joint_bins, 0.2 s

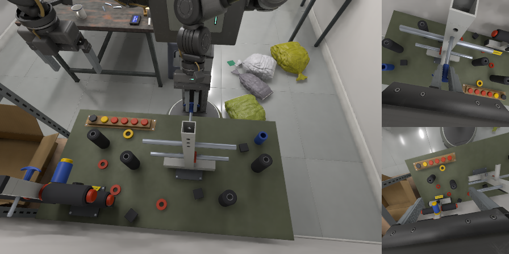R joints -32 147 51 104 -79 44 148, 472 -313 517, 0 0 -100, 0 100 0, 110. L joints 126 -4 -110 117 -69 -3 29, 487 6 369, 49 0 -87, 0 -100 0, 15. Torso joints 835. Base. Camera 824 27 884, -45 -3 -89, -7 100 0

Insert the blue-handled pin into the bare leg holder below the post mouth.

128 128 128 129 128 128 128 255 126 130 126 121 129 128 120 0 128 128 128 128
